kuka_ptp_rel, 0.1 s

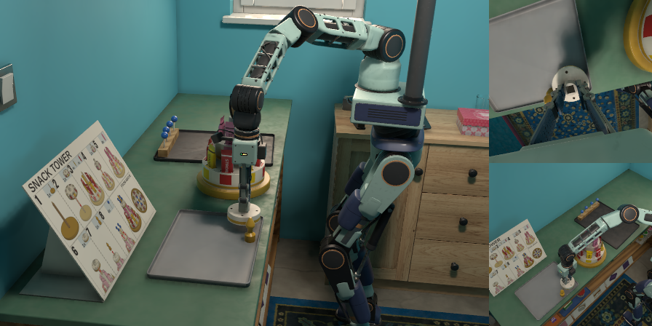R joints -44 74 44 57 -47 64 -104, 329 586 841, 0 1 -100, 13 -99 -1, 28. Torso joints 397. Base. Camera 4 1904 1518, 22 -90 -39, -97 -25 2

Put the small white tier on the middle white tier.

PTP_REL {A1 2.01, A2 -3.10, A3 0.91, A4 2.34, A5 1.37, A6 1.25, A7 -0.17}
GRIP(18.3)
